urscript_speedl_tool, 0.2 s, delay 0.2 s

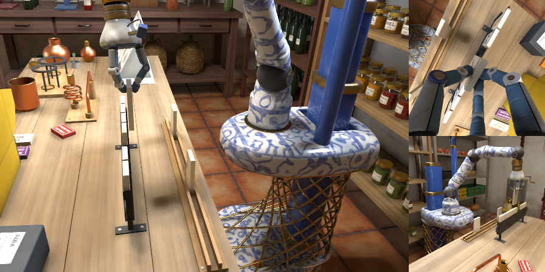R -166 290 743, 13 95 -29, -97 6 -24, 7, tips 0 -16 146, 6 7 143, -6 7 143. Base. Camera 577, 2 48 88, 100 -5 0

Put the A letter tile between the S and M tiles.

speedl(in_tool([0.011, 0.010, 0.040, 0.00, 0.00, 0.00]), a=5)
rq_move(255)
set_thumb([0.000, 0.000, 0.000])
set_index([0.000, 0.000, 0.000])
set_middle([0.000, 0.000, 0.000])
set_base([0.000, 0.000, 0.00])
